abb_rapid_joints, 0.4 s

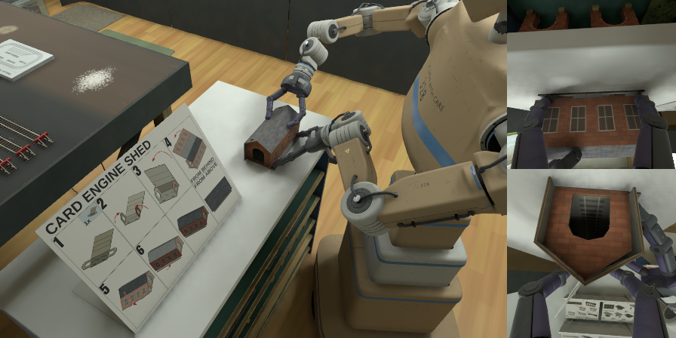R joints 43 55 -48 112 -43 -2 -29, 443 -156 90, 40 75 -52, -89 46 -3, 55, tips 0 -36 146, 0 36 147. L joints 53 -3 -82 93 -31 -75 6, 412 -106 20, 67 -34 -67, 45 89 0, 126, tips 0 75 146, 0 -74 147. Torso joints 465. Base. Camera 460 736 807, 5 -69 -72, -100 -6 0
T_ROB_R: MoveAbsJ [43.2,55.4,-48.2,112.3,-42.8,-2.1,-28.8], vmax, fine, tool0;
T_ROB_R: g_MoveTo 55.0;
T_ROB_R: Set_thumb [0.0,-36.1,146.2];
T_ROB_R: Set_index [0.0,35.6,146.8];
T_ROB_L: MoveAbsJ [52.6,-2.9,-82.4,93.3,-30.7,-75.3,5.6], vmax, fine, tool0;
T_ROB_L: g_MoveTo 126.1;
T_ROB_L: Set_thumb [0.0,75.0,146.0];
T_ROB_L: Set_index [0.0,-73.5,146.8];
Set_torso [464.9];
Set_base [0.0,0.0,0.0];

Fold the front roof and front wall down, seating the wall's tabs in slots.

T_ROB_R: MoveAbsJ [40.0,55.7,-49.1,113.8,-38.5,-6.6,-35.8], vmax, fine, tool0;
T_ROB_R: g_MoveTo 54.7;
T_ROB_R: Set_thumb [0.0,-36.1,145.2];
T_ROB_R: Set_index [0.0,34.6,146.6];
T_ROB_L: MoveAbsJ [52.7,-2.9,-82.6,93.0,-30.5,-74.9,5.6], vmax, fine, tool0;
T_ROB_L: Set_thumb [0.0,74.0,146.0];
T_ROB_L: Set_index [0.0,-74.2,146.9];
Set_base [0.1,-0.1,0.0];
